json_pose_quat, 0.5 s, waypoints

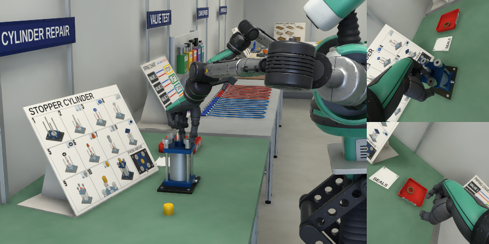R 444 -291 231, 0 0 -100, 100 -1 0, 22, tips 15 22 124, 15 73 126, 7 44 74, -10 40 66, -21 39 59. L 463 131 152, 0 0 -100, -70 71 0, 15, tips 15 -26 124, 15 -67 125, 7 -44 65, -10 -42 58, -22 -41 53. Base. Camera 178 1563 525, 20 -96 -22, -98 -20 0
{"right": {"position": [0.444, -0.291, 0.231], "rotation": [0.002, -0.711, -0.703, 0.000], "gripper": 0.022, "thumb": [0.015, 0.022, 0.124], "index": [0.015, 0.073, 0.126], "middle": [0.007, 0.044, 0.074], "ring": [-0.010, 0.040, 0.066], "little": [-0.021, 0.039, 0.059]}, "left": {"position": [0.463, 0.131, 0.152], "rotation": [0.001, 0.378, -0.926, -0.001], "gripper": 0.015, "thumb": [0.015, -0.026, 0.124], "index": [0.015, -0.067, 0.125], "middle": [0.007, -0.044, 0.065], "ring": [-0.010, -0.042, 0.058], "little": [-0.022, -0.041, 0.053]}, "base": [0.000, 0.000, 0.000]}

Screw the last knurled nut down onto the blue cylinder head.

{"right": {"position": [0.444, -0.291, 0.230], "thumb": [0.015, 0.020, 0.124], "index": [0.015, 0.072, 0.126], "middle": [0.006, 0.044, 0.074], "ring": [-0.010, 0.041, 0.065], "little": [-0.021, 0.040, 0.058]}, "left": {"position": [0.464, 0.131, 0.153], "rotation": [0.000, 0.769, -0.639, -0.001], "thumb": [0.016, -0.025, 0.124], "middle": [0.006, -0.044, 0.072], "ring": [-0.010, -0.039, 0.064], "little": [-0.022, -0.040, 0.057]}}
